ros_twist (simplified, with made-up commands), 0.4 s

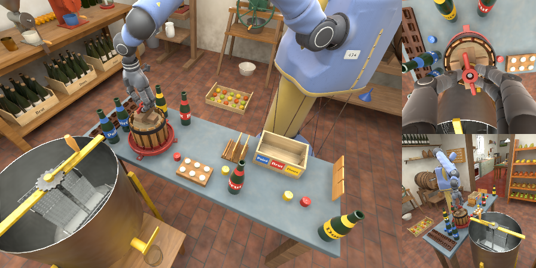R 218 -1071 261, 0 1 -100, 71 70 0, 21, tips 0 -23 175, 15 21 177, -15 21 177. Base. Camera 919 -941 824, -65 12 -75, 18 98 1

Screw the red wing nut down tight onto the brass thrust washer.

twist: {linear: {x: -0.002, y: 0.003, z: 0.000}, angular: {x: 0.01, y: 0.01, z: -1.47}}
gripper: {position: 0.006}
thumb: {thumb_x: 0.000, thumb_y: 0.000, thumb_z: 0.000}
index: {index_x: 0.000, index_y: -0.003, index_z: -0.001}
middle: {middle_x: 0.000, middle_y: -0.003, middle_z: -0.002}
cmd_vel: {linear: {x: 0.000, y: 0.000}, angular: {z: 0.000}}
